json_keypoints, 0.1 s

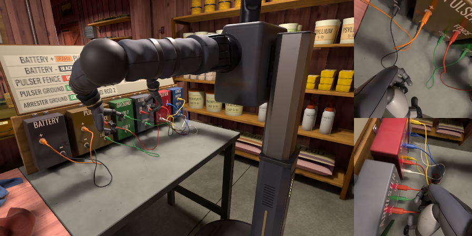R 555 74 165, 44 37 -82, -22 -84 -50, 19, tips 17 23 107, 17 70 108, 6 43 74, -10 40 65, -21 39 59. L 404 353 193, -26 -84 -48, -29 -41 87, 16, tips 17 -25 106, 17 -69 107, 6 -44 74, -10 -40 66, -22 -39 59. Base. Camera -267 779 471, 62 -72 -31, -76 -65 -2
{"right": {"points": [502.0, 29.5, 263.0, 558.9, 90.6, 174.7, 550.6, 58.3, 155.4], "thumb": [17.3, 23.4, 107.1], "index": [16.8, 70.4, 107.6], "middle": [6.1, 43.5, 74.2], "ring": [-9.9, 40.3, 65.1], "little": [-21.3, 39.2, 58.9]}, "left": {"points": [435.9, 453.7, 250.9, 399.0, 346.0, 208.9, 409.3, 360.7, 177.6], "thumb": [16.7, -25.0, 105.9], "index": [17.0, -68.8, 107.4], "middle": [6.3, -43.5, 74.3], "ring": [-10.0, -40.2, 65.9], "little": [-21.7, -39.2, 59.2]}, "base": [0.0, 0.0, 0.000]}

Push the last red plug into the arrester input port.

{"right": {"points": [454.2, 7.3, 278.9, 506.2, 77.5, 194.6, 500.7, 47.2, 174.1], "thumb": [17.5, 24.6, 106.2], "index": [16.6, 70.0, 107.4], "middle": [6.0, 43.5, 74.6], "ring": [-9.9, 40.4, 66.2], "little": [-21.1, 39.2, 60.0]}, "left": {"points": [435.9, 453.2, 251.4, 398.9, 345.5, 209.3, 409.3, 360.3, 178.0], "thumb": [16.8, -24.9, 105.9], "index": [17.0, -68.7, 107.5], "middle": [6.3, -43.4, 73.9], "ring": [-10.0, -39.8, 66.3], "little": [-21.4, -39.1, 59.7]}, "base": [-0.2, 0.0, 0.000]}
